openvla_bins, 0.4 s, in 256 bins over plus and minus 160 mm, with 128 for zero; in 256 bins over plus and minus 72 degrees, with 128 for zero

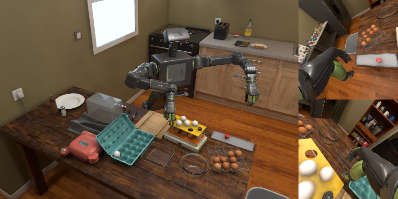R 152 150 1596, 2 93 37, -17 37 -91, 43, tips 15 18 124, 24 76 126, 6 76 125, -10 41 66, -21 39 59. L 678 22 1626, -1 85 52, -5 -52 85, 34, tips 15 -22 124, 24 -71 125, 6 -71 125, -10 -40 66, -21 -39 60. Base. Camera 1910, 1 -86 -52

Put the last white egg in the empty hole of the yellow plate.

66 160 105 128 136 133 113 128 128 128 128 128 128 128 128 128 128 128 128 128 128 128 128 128 128 128 128 128 90 128 128 128 128 128 128 128 128 128 128 128 128 128 128 128 128 128 128
